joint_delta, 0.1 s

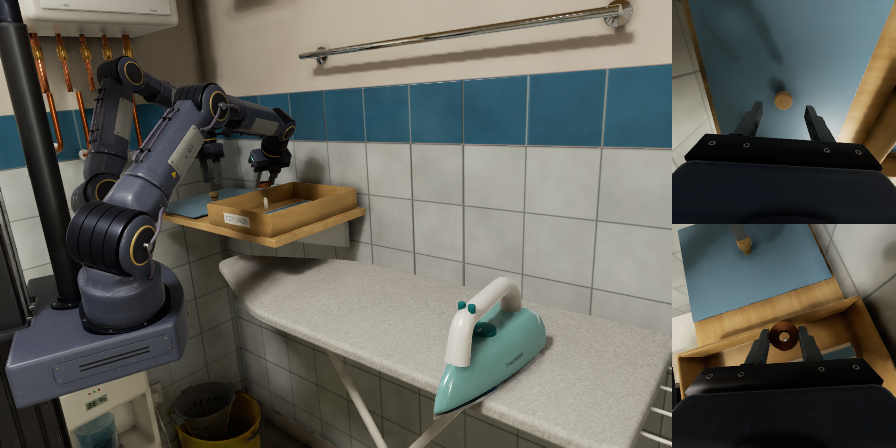R joints -46 68 -17 48 -142 -60 108, 506 299 1100, -6 64 -77, 100 10 0, 41. L joints 21 20 -20 78 -9 70 -18, 406 527 1091, 0 0 -100, 33 -94 0, 61. Torso joints 588. Base. Camera 43 -1079 1354, 43 86 -27, 88 -47 -8

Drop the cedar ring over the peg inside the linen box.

R501501501506502506494461 B500500500
